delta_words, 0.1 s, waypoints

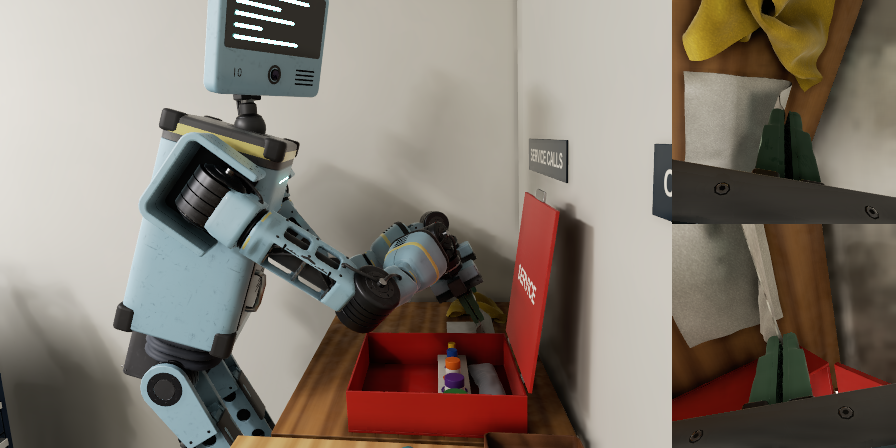R 302 422 1169, 47 88 -6, 86 -47 -18, 2. L 345 425 1399, 44 89 -8, 88 -45 -17, 2. Base. Camera 1285, -1 16 99, 100 6 0

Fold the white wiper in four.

R left 18 down 15 away 3 tipleft 6 close 2 L left 18 down 14 away 4 tipaway 1 tipleft 5 open 1 B500500500
